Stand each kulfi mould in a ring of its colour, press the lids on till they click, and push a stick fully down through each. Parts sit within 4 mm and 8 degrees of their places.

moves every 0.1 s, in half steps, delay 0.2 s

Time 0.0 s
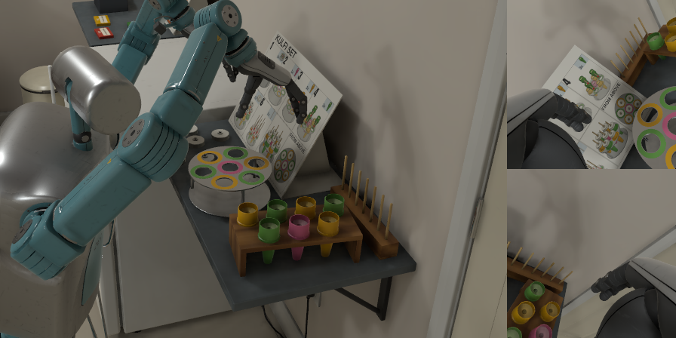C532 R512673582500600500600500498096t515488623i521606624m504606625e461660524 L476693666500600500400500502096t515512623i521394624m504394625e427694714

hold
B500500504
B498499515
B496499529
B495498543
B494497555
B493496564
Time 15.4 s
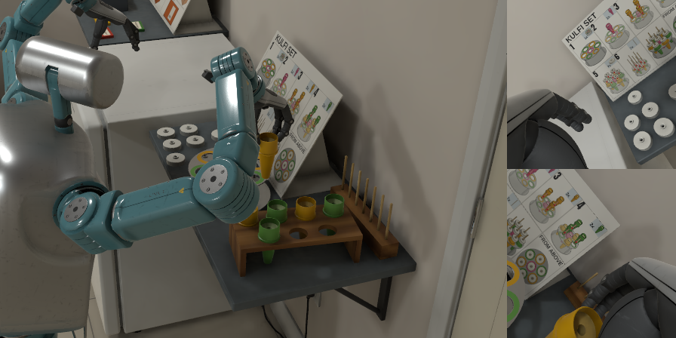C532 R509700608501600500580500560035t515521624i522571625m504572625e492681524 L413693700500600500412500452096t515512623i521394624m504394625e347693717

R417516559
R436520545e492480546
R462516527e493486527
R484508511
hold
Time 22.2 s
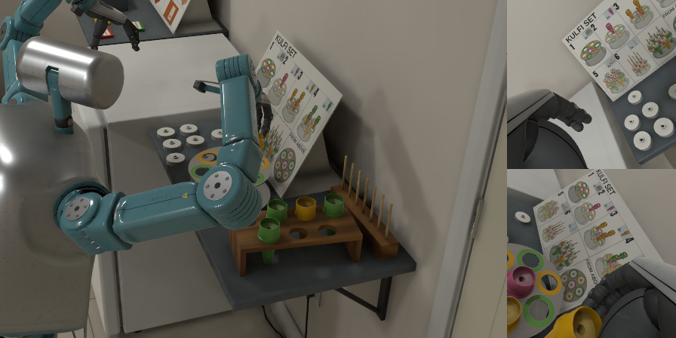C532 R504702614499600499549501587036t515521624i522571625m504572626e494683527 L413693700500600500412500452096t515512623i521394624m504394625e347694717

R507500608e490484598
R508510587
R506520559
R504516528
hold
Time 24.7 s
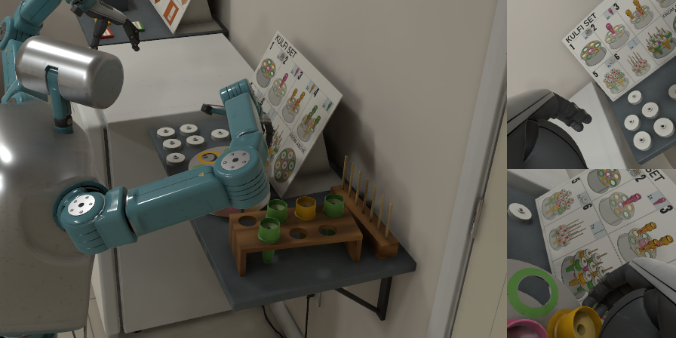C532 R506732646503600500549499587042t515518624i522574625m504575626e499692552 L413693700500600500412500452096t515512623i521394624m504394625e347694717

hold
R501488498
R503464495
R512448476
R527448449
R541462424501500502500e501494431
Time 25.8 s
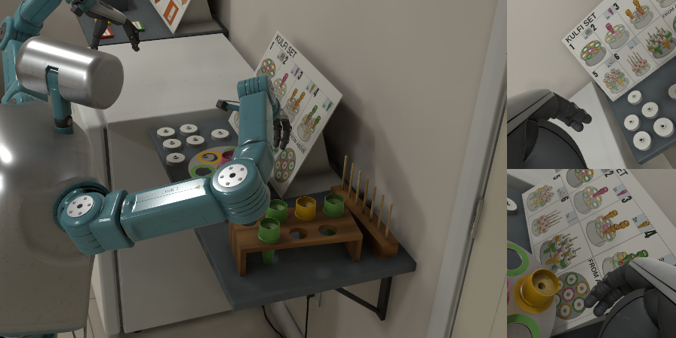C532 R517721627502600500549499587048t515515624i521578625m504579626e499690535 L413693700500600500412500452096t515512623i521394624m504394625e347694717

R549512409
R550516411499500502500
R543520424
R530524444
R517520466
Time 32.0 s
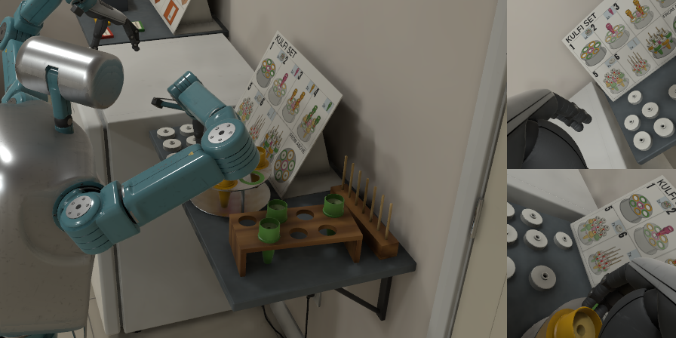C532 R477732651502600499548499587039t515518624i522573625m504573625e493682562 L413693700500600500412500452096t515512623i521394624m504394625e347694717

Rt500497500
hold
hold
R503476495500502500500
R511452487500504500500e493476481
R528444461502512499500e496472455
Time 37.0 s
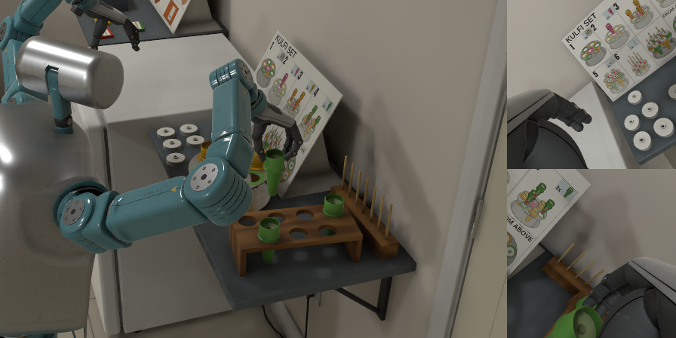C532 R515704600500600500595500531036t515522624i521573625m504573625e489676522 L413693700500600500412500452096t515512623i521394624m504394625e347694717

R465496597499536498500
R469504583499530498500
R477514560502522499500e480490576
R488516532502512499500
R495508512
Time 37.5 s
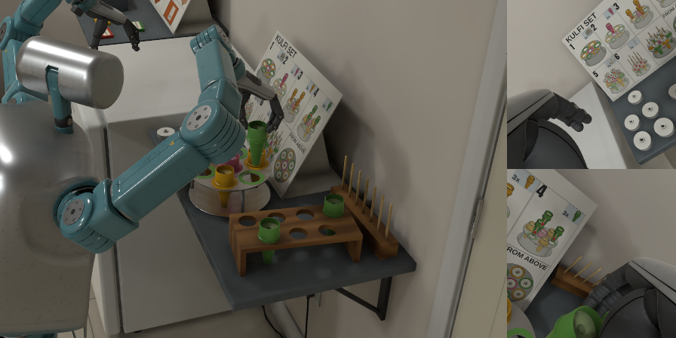C532 R505702625500600499600500500036t515522624i521573625m504573625e485666553 L413693700500600500412500452096t515512623i521394624m504394625e347694717

hold
R500500500
hold
R500504500
R500524500
R502550499
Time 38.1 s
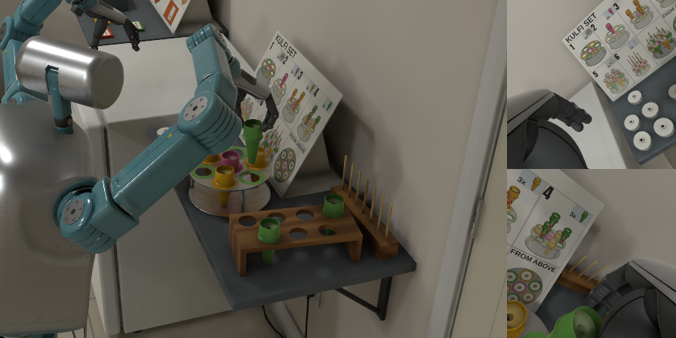C532 R504704629500600500600500494036t515522624i521573625m504573625e483666558 L413693700500600500412500452096t515512623i521394624m504394625e347694717

R502576499
R500592500e523530500
R500588500e519528503
R500574500t501515497i500490498m500494499e516526506
R500556500t500505499i500497499m500498499e512520505
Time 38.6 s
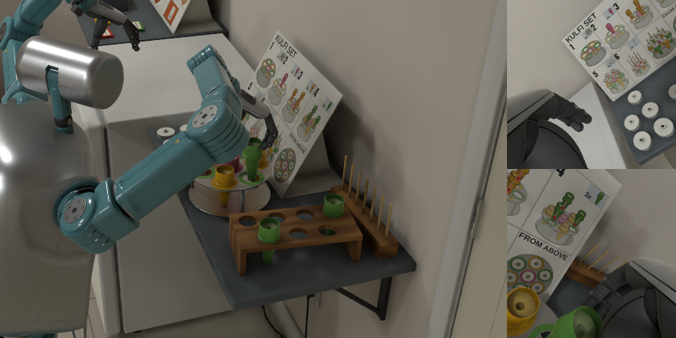C532 R504719629500600500600500495036t515522624i521573625m504573625e487671558 L413693700500600500412500452096t515512623i521394624m504394625e347694717

R500538500t500499500i500501500m500501500
R500518500t500499500
Rt500499500i500502500m500502500
Rt500498500i500502500m500503500
Rt500496500i500504500m500504500
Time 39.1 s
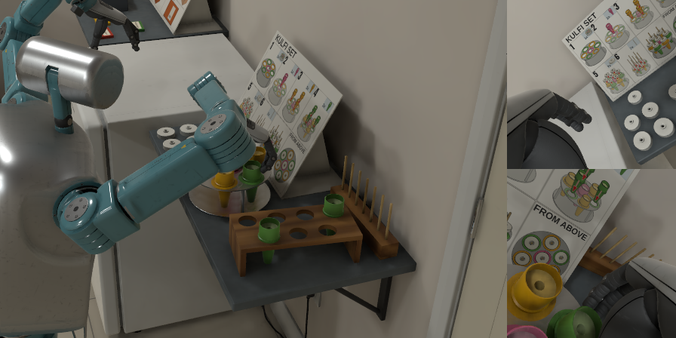C532 R504732629500600500600500495040t515519624i521574625m504574625e490676559 L413693700500600500412500452096t515512623i521394624m504394625e347694717

Ri500503500
hold
hold
R501476498
R507452494500498500500
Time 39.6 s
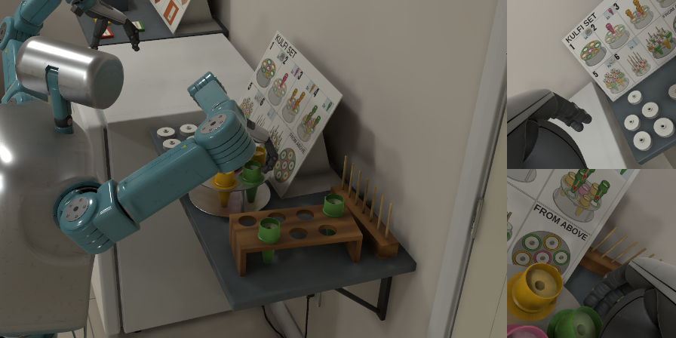C532 R504732629500600500600500495048t515515624i521578625m504578625e490676559 L413693700500600500412500452096t515512623i521394624m504394625e347694717

R528440482500492500500
R552446465500484500500
R573468450500478500500
R584492443500476500500e517520420
R588506442500474500500e516526423
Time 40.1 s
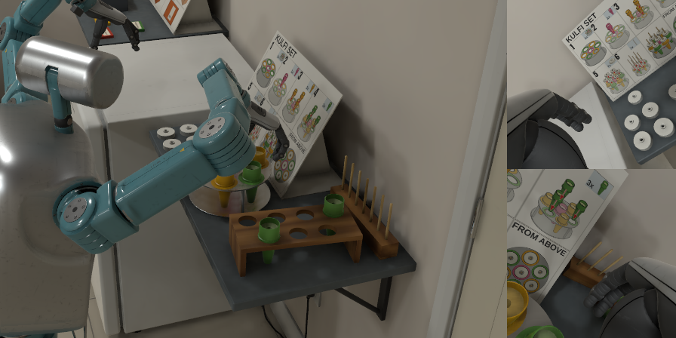C532 R512721624500600500600500503048t515515624i521578625m504578625e490674552 L413693700500600500412500452096t515512623i521394624m504394625e347694717

R588508442500474500500
R588510442500474500500
R586512443500474500500
R584514443500474500500
R579516447499476498500e503530458
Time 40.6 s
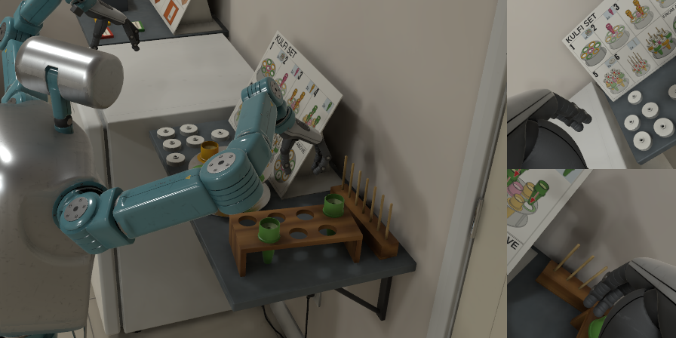C532 R534722609500600500597500526048t515515624i521578625m504578625e495681533 L413693700500600500412500452096t515512623i521394624m504394625e347694717

R561522458499482498500
R541526474499488498500
R520518488
R505506496500498500500
R500500500
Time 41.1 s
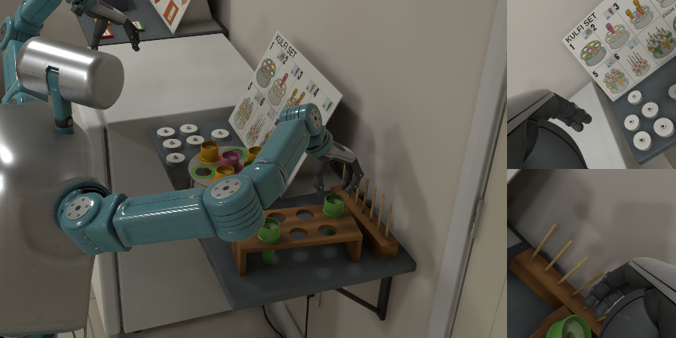C532 R550728598500600500591500542048t515515624i521578625m504578625e496689523 L413693700500600500412500452096t515512623i521394624m504394625e347694717

hold
hold
R500510500
R498520501
R500526500
R500522500t500504500i500497500m500497500
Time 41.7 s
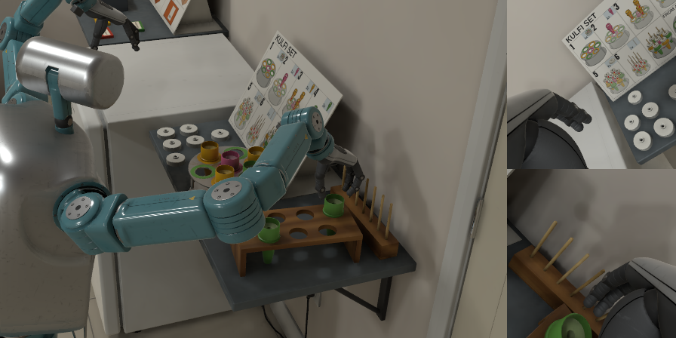C532 R550729598500600500591500542048t515515624i521578625m504578625e496690523 L413693700500600500412500452096t515512623i521394624m504394625e347694717

R500516500t500506500i500495500m500495500
R500512500m500495500
Rt500499500i500495500m500495500
Rt500499500i499500500m500499500
Rt501507499i500496499m500498499
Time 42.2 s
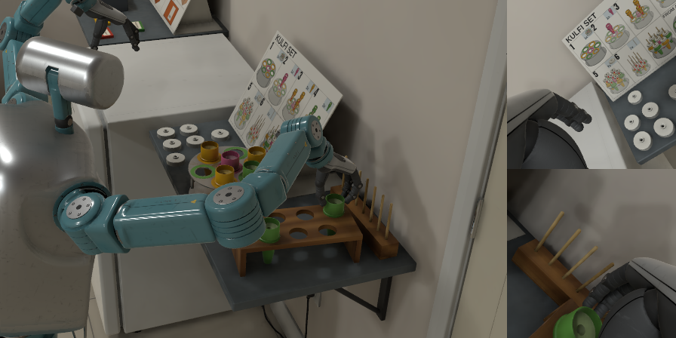C532 R550733598500600500591500542039t515519624i521574625m504574625e497692522 L413693700500600500412500452096t515512623i521394624m504394625e347694717

Rt501517497i500493498m500497498
Rt502521495i500489497m501495498
Rt501519496i499489498m501494499
R500500500t501519496i499488498m501493499
hold
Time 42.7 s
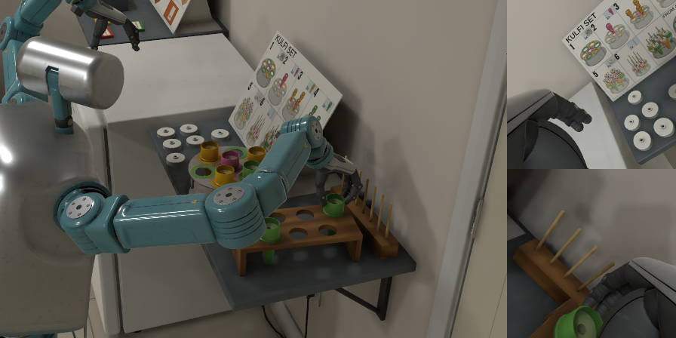C532 R550734598500600500591500542036t515521624i522573625m504573625e497693522 L413693700500600500412500452096t515512623i521394624m504394625e347694717

Rm500493498
R500486500
R500460500
R500426500e493470512
R498402501e488458516
R490394509500498500500e488456524
R474402526500494500500e488456532
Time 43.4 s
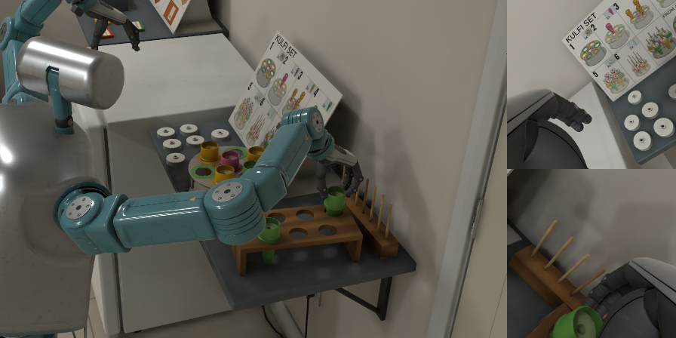C532 R551726598500600500591500542036t515521624i521573625m504573625e496690523 L413693700500600500412500452096t515512623i521394624m504394625e347694717

R453426548500488500500e490460538
R435454566500484500500e491470536
R426476577500482500500e494478537
R423488580500482500500e494482539
R421492580500480500500e496484545
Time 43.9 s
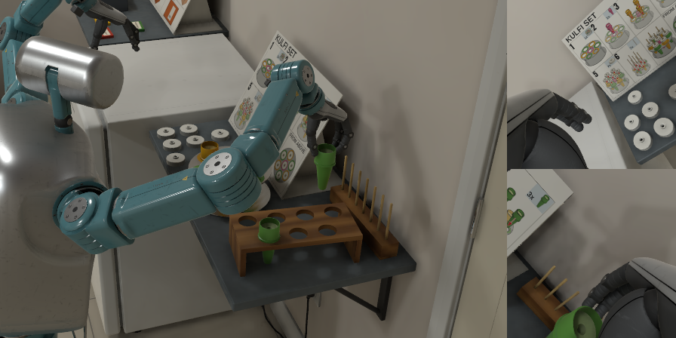C532 R542705607500600500587500549036t515521624i521573625m504573625e493679531 L413693700500600500412500452096t515512623i521394624m504394625e347694717

R421494580500480500500e492482546
R421494580500480500500
R421496580500480500500
R421496580501480502500
R422494578501482502500e483486559
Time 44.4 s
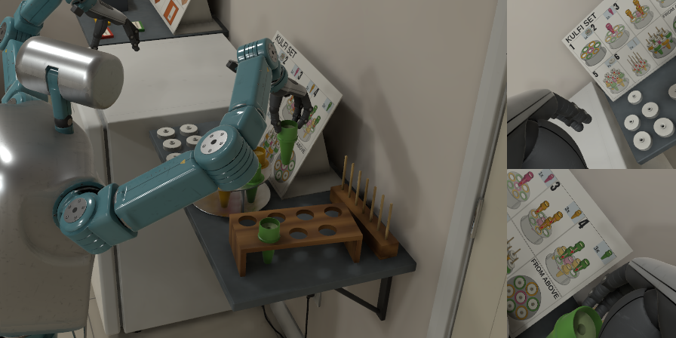C532 R521702628500600500578500563036t515521624i521573625m504573625e491674543 L413693700500600500412500452096t515512623i521394624m504394625e347694717

R422494578502482499500e478482562
R423498580502480499500
R432506569500482500500
R450518551500488500500
R471518529502494499500
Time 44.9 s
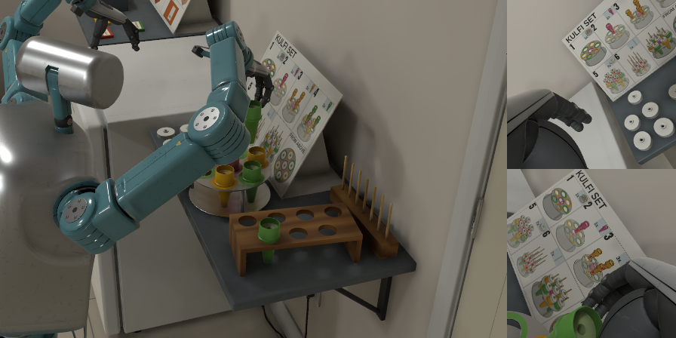C532 R500701649500600500565500576036t515521624i521573625m504573625e487671560 L413693700500600500412500452096t515512623i521394624m504394625e347694717

R487510512
hold
hold
hold
R502526499
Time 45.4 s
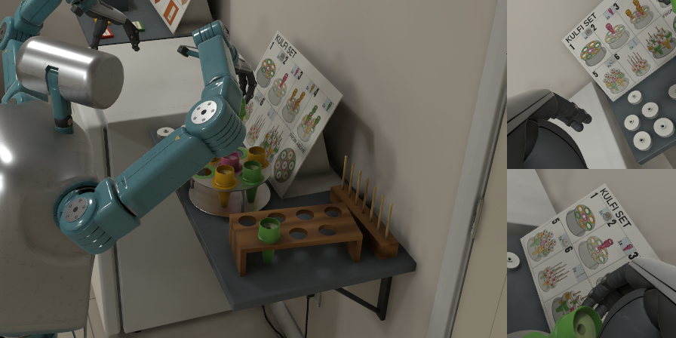C532 R493704657500600500561499579036t515521624i521573625m504573625e485672566 L413693700500600500412500452096t515512623i521394624m504394625e347694717

R502554499e514516492
R502578499e518522491
R499588498e520528497
R499588498e522534496
R502576499t500514497i499491498m501495499e517530501
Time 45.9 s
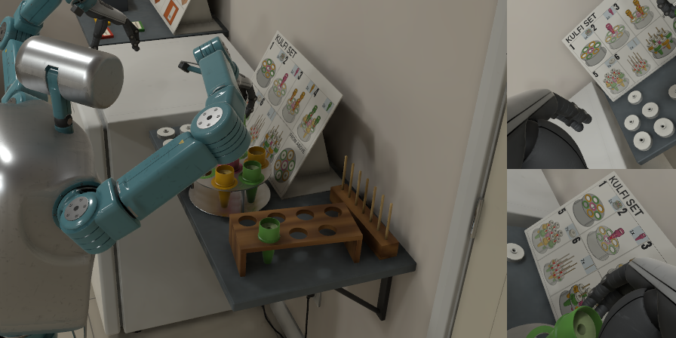C532 R493716656500600500561500579036t515521624i521573625m504573625e488675565 L413693700500600500412500452096t515512623i521394624m504394625e347693717

R500556500t500505499i500497499m500498499e511520501
R498538501t500499500i500501500m500501500e507514502
R500520500t500499500i500501500m500501500e502506501
R500506500t500499500i500502500m500502500
Rt500498500i500502500m500503500
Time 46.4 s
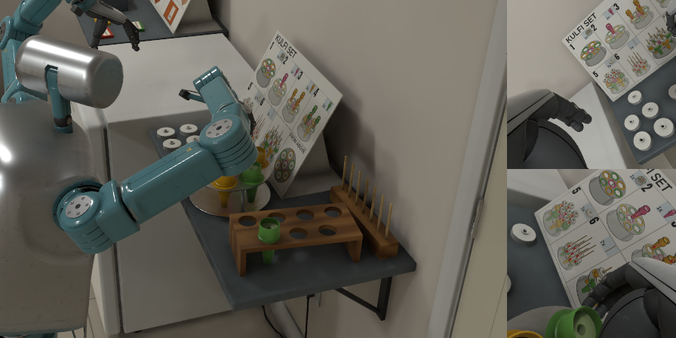C532 R493732656500600500561500579039t515520624i522574625m504574625e492682564 L413693700500600500412500452096t515512623i521394624m504394625e346693717

Rt500496500i500504500m500504500
Ri500502500
Ri500502500
hold
R499486498
R501458496500498500500
